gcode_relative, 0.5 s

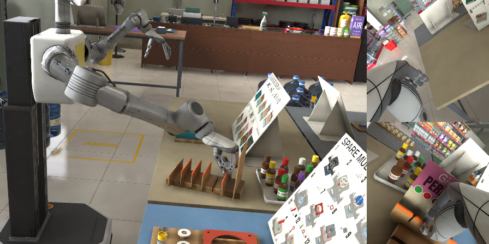R 707 -553 63, 16 -6 -99, 93 -34 17, 0, tips 17 43 134, 18 56 136, 7 47 79, -11 44 70. L 454 499 247, 0 0 -100, -100 0 0, 104, tips 9 10 133, 25 -112 135, 7 -113 135, -11 -113 131. Base. Camera 447 -1812 655, 7 94 -32, 100 -5 7

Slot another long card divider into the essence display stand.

T1 G91 G1 X-3.3 Y0.7 Z48.4
T1 M100 (thumb) 1.8 11.4 -8.2
T1 M100 (index) 2.9 -10.5 -9.7
T1 M100 (middle) 0.0 0.1 -3.7
T1 M100 (ring) 0.0 0.6 -4.2
